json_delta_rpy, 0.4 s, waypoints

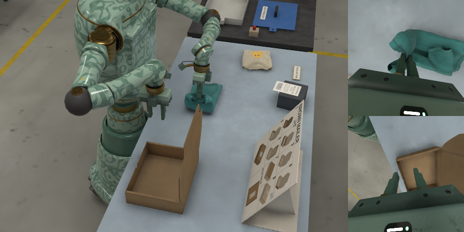R 295 -313 224, 1 0 -100, 100 4 1, 39. L 372 2 103, 0 -15 -99, -6 99 -15, 7. Base. Camera 796 -1519 1366, -25 71 -66, 95 33 -1

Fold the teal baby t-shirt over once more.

{"right": {"position": {"x": 0.5, "y": 0.5, "z": -0.4}, "rotation": {"roll": -0.1, "pitch": 0.1, "yaw": 0.5}}, "left": {"position": {"x": -2.1, "y": 35.2, "z": 9.0}, "rotation": {"roll": -9.2, "pitch": -1.1, "yaw": 0.1}, "grip": 0.05}, "base": {"forward": 0.0, "left": -0.2, "turn_left": 0.0}}
